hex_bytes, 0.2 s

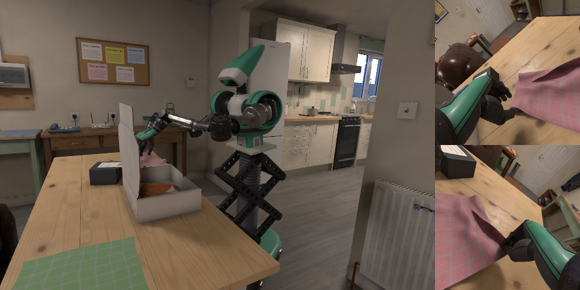R -447 348 1418, 2 100 -5, -91 -1 -42, 0, tips 15 47 123, 22 52 126, 2 48 125, -13 47 122, -28 49 109. L -365 310 1207, -3 100 6, 94 1 34, 24, tips 15 -28 124, 21 -66 126, 4 -66 125, -13 -67 122, -28 -69 109. Base. Camera 1205, 1 21 98, 100 -3 0

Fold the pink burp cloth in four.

84B7FA7FA800800800FFF8008008008008008008008008008008008008008008007BB80B804800800800C1D8008008008008008008008008008008008008008008008007C5800
